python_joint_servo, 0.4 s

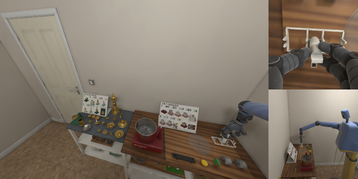R joints 89 40 -124 50 -62 21 8, 920 -623 962, -1 0 -100, -12 99 0, 10, tips 0 -15 176, 15 19 178, -15 17 177. Torso joints 919. Base. Camera 145 21 1760, 81 30 -50, 34 -94 -1
arm.servo_j([1.555, 0.706, -2.166, 0.865, -1.081, 0.361, 0.134])
arm.gripper.move(0.010)
arm.move_thumb(0.000, -0.015, 0.176)
arm.move_index(0.015, 0.019, 0.178)
arm.move_middle(-0.015, 0.017, 0.177)
torso.move(0.919)
base.move(0.000, 0.000, 0.000)

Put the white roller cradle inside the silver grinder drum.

arm.servo_j([1.662, 0.762, -2.112, 1.125, -1.168, 0.259, 0.275])
arm.gripper.move(0.000)
arm.move_thumb(0.000, -0.008, 0.173)
arm.move_index(0.015, 0.011, 0.175)
arm.move_middle(-0.015, 0.012, 0.176)
